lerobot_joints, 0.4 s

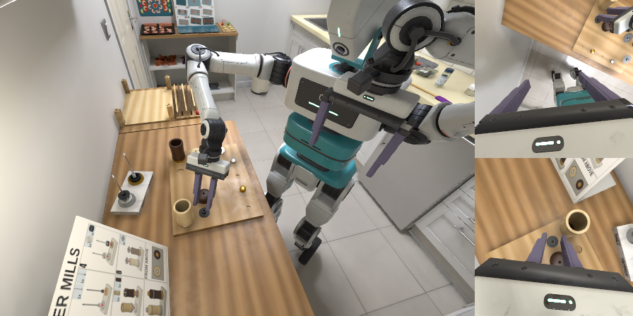R joints 101 42 -114 106 -106 53 48, 544 -145 83, 40 17 -90, 41 -91 0, 36. L joints 145 34 -106 102 137 -98 65, 346 140 382, 0 0 -100, 0 -100 0, 128. Torso joints 392. Base. Camera 774 202 719, -53 -46 -71, -69 73 4
{"right_j1.pos": 101.4, "right_j2.pos": 41.7, "right_j3.pos": -113.9, "right_j4.pos": 106.4, "right_j5.pos": -106.0, "right_j6.pos": 53.2, "right_j7.pos": 47.6, "right_grip.pos": 28, "left_j1.pos": 145.1, "left_j2.pos": 34.3, "left_j3.pos": -105.6, "left_j4.pos": 101.9, "left_j5.pos": 136.9, "left_j6.pos": -98.4, "left_j7.pos": 64.7, "left_grip.pos": 100, "t1.pos": 391.9, "forward.pos": 0.0, "left.pos": 0.0, "turn_left.pos": 0.0}

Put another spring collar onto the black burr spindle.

{"right_j1.pos": 98.2, "right_j2.pos": 41.2, "right_j3.pos": -114.8, "right_j4.pos": 105.7, "right_j5.pos": -109.9, "right_j6.pos": 51.1, "right_j7.pos": 49.4, "right_grip.pos": 28, "left_j1.pos": 145.1, "left_j2.pos": 34.3, "left_j3.pos": -105.6, "left_j4.pos": 101.9, "left_j5.pos": 136.9, "left_j6.pos": -98.4, "left_j7.pos": 64.7, "left_grip.pos": 100, "t1.pos": 391.9, "forward.pos": -0.1, "left.pos": 0.0, "turn_left.pos": 0.0}
